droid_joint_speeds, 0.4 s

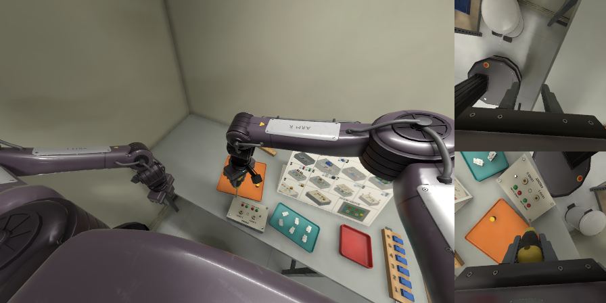R joints 96 -5 -109 83 -71 10 121, 421 91 203, -2 0 -100, -84 55 1, 33. L joints 85 87 -121 121 -58 -18 35, 292 366 103, 0 0 -100, 99 12 0, 42. Torso joints 828. Base. Head 20 50. Camera 127 30 754, 60 22 -77, 34 -94 0

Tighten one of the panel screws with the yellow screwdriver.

[0.24, -0.08, -0.22, 0.09, 0.24, 0.21, -1.41, 1.00, 0.00, 0.00, 0.00, 0.01, -0.01, 0.00, 0.00, 0.61, -0.002, 0.000, 0.000, 0.000, 0.00, 0.00]
